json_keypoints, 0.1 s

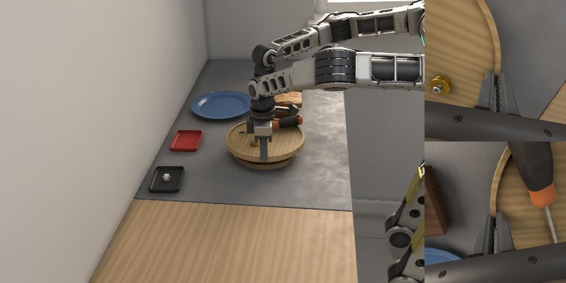R 545 -78 926, 0 0 -100, -15 99 0, 6. L 514 152 926, 0 0 -100, -16 99 0, 6. Base. Camera 299 1350 1686, 25 -83 -50, -97 -25 -7
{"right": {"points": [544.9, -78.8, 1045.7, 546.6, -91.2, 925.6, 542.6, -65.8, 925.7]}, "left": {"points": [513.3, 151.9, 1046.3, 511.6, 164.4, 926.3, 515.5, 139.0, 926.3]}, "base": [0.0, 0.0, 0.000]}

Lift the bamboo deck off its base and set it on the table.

{"right": {"points": [546.0, -78.9, 1044.8, 547.3, -88.7, 924.8, 544.4, -68.9, 924.8]}, "left": {"points": [511.9, 150.7, 1046.3, 510.3, 160.4, 926.3, 513.1, 140.6, 926.3]}, "base": [0.0, 0.1, 0.000]}
